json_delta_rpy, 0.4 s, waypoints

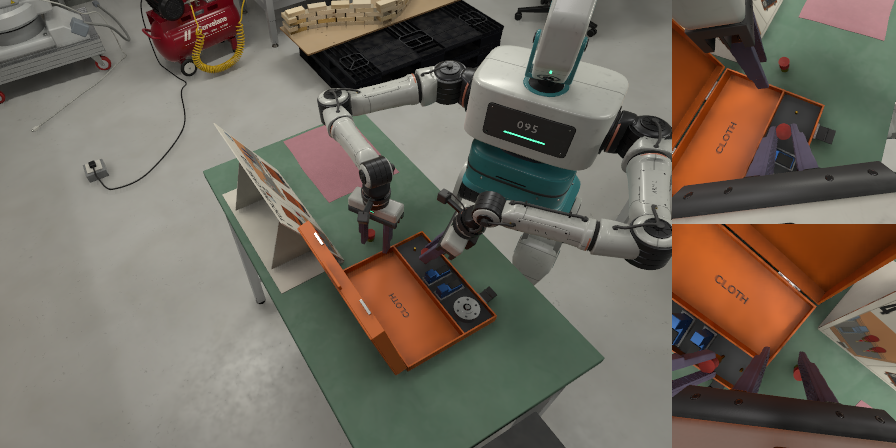R 450 -237 67, 0 0 -100, 3 -100 0, 52. L 413 -103 68, 2 -45 -89, -100 -5 0, 25. Base. Camera 1128 135 1087, -51 -37 -77, -53 84 -5

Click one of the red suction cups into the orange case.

{"right": {"position": {"x": -0.1, "y": -0.1, "z": -0.4}}, "left": {"position": {"x": -3.8, "y": -2.1, "z": -8.6}, "rotation": {"roll": -0.4, "pitch": -0.1, "yaw": -0.7}, "grip": 0.00}}
